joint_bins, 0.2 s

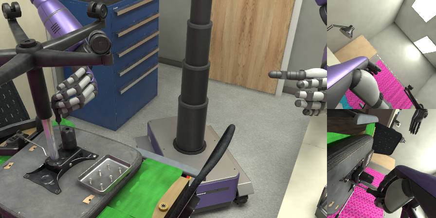R joints -44 60 -20 111 -84 -62 58, 433 -726 913, 61 -77 -18, 79 60 10, 26, tips 27 55 217, 37 106 219, 8 109 219, -22 104 212, -48 107 191. L joints 33 27 -58 71 -1 41 126, 754 12 1080, -18 -98 10, -96 15 -24, 168, tips 26 18 216, 37 -182 218, 7 -183 219, -22 -184 213, -49 -181 180. Torso joints 688. Camera 1647 -705 1605, -81 26 -52, 29 96 2

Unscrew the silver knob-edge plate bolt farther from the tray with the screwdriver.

140 106 130 134 149 122 96 18 128 128 128 128 128 128 128 128 128 128 128 128 128 128 128 128 128 128 128 128 128 128 255 128 128 128 128 128 128 128 128 128 128 128 128 128 128 128 128
